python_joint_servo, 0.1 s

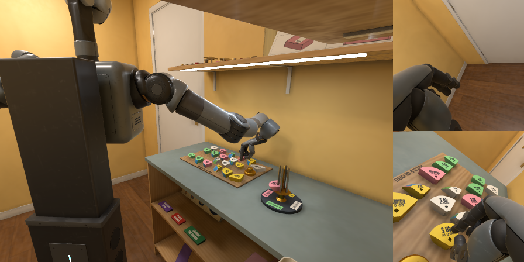R joints 3 58 11 64 93 -80 -73, 439 -592 71, -4 7 -100, 73 69 2, 0, tips 21 50 109, 26 78 129, 6 57 98, -13 49 91. L joints -30 75 55 131 84 -82 23, 416 443 408, 0 -1 -100, -100 -1 0, 96, tips 17 13 122, 29 -106 123, 6 -107 125, -18 -107 121. Torso joints 751. Base. Camera -580 -383 495, 97 6 -25, 6 -100 -1
right.servo_j([0.056, 1.016, 0.194, 1.114, 1.629, -1.388, -1.278])
right.gripper.move(0.000)
right.move_thumb(0.021, 0.050, 0.109)
right.move_index(0.026, 0.078, 0.129)
right.move_middle(0.006, 0.057, 0.098)
right.move_ring(-0.013, 0.049, 0.091)
left.servo_j([-0.532, 1.302, 0.961, 2.293, 1.469, -1.438, 0.399])
left.gripper.move(0.096)
left.move_thumb(0.017, 0.013, 0.122)
left.move_index(0.029, -0.106, 0.123)
left.move_middle(0.006, -0.107, 0.125)
left.move_ring(-0.018, -0.107, 0.121)
torso.move(0.751)
base.move(0.000, 0.000, 0.000)

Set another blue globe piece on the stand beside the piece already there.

right.gripper.move(0.014)
right.move_thumb(0.019, 0.044, 0.117)
right.move_index(0.027, 0.086, 0.128)
right.move_middle(0.006, 0.067, 0.106)
right.move_ring(-0.014, 0.058, 0.099)
